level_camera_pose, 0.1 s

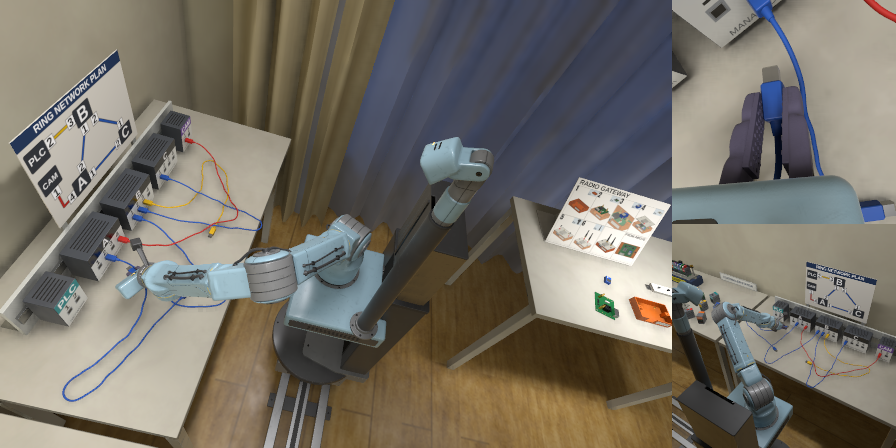R -345 1017 539, -61 65 45, 59 -1 81, 15. Base. Camera 1105, 18 77 61, 97 -22 0
R414754385439565545559499581015 B500500500

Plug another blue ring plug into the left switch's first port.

R411754386430561537547500588000
